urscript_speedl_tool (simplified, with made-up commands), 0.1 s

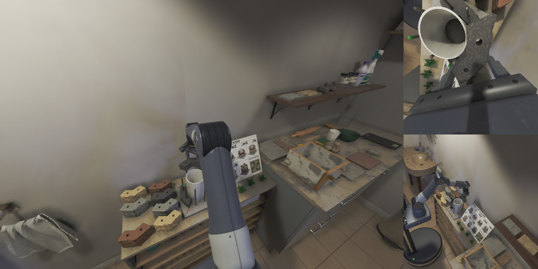R -46 591 622, 0 100 1, -89 0 45, 78. Base. Camera 829, 0 54 84, 100 0 0

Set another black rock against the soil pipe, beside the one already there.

speedl(in_tool([0.002, 0.007, 0.063, 0.00, 0.00, 0.00]), a=5)
rq_move(116)
set_base([0.000, 0.000, 0.00])
